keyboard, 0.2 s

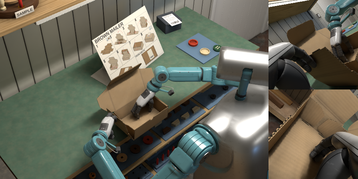R 37 1400 1286, -1 100 1, -85 0 -53, 56, tips 15 11 124, 21 82 125, 4 83 125. L -103 1308 1110, 18 84 51, -10 54 -84, 57, tips 15 -11 124, 21 -82 125, 4 -83 125. Base. Camera 2197, 0 69 72, 100 1 0

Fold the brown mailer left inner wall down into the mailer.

R> x1 L> d12 r8 w20 e8 j2
